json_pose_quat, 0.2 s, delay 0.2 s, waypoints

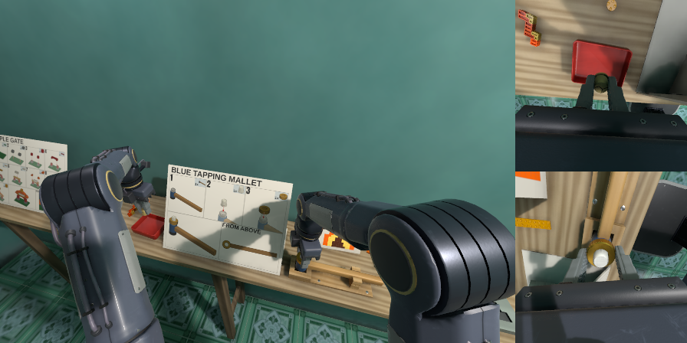R 447 -19 77, 0 0 -100, -95 -31 0, 39. L 477 555 100, 0 0 -100, 0 -100 0, 19. Base. Camera 58 24 680, 77 20 -60, 25 -97 0
{"right": {"position": [0.447, -0.019, 0.077], "rotation": [0.001, 0.808, -0.589, -0.001], "gripper": 0.039}, "left": {"position": [0.477, 0.555, 0.100], "rotation": [0.002, 1.000, 0.002, -0.002], "gripper": 0.019}, "base": [0.000, 0.000, 0.000]}

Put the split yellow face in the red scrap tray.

{"right": {"position": [0.447, -0.020, 0.076], "rotation": [0.001, 0.612, -0.791, 0.000], "gripper": 0.000}, "left": {"position": [0.477, 0.555, 0.101], "rotation": [0.003, 1.000, 0.003, 0.001], "gripper": 0.000}}
